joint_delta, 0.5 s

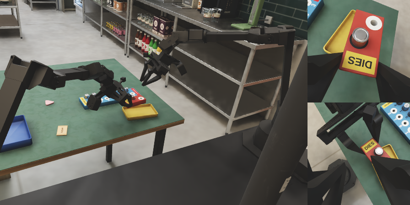R joints 41 14 89 21 53 138, 405 -90 995, 13 50 -86, 96 -27 -1, 36. L joints 46 43 66 32 43 127, 445 -42 888, 9 -62 -78, -99 -16 1, 44. Camera -365 344 1422, 73 -46 -50, -48 -87 11

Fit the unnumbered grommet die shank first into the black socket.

R491457528501522496500 L501660265482588511495
